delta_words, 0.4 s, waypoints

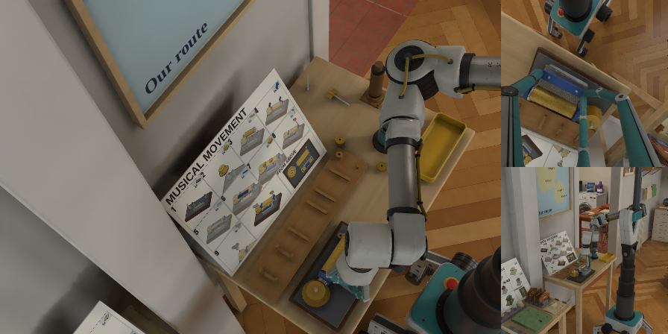R 76 1260 338, -7 100 2, -58 -2 -81, 60, tips 0 -98 197, 7 0 199, -5 0 199. Base. Camera 2134, -10 88 46, 99 12 0

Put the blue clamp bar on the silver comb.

R down 10 tipright 1 close 3t500514504i500491499m500491498 B500501500
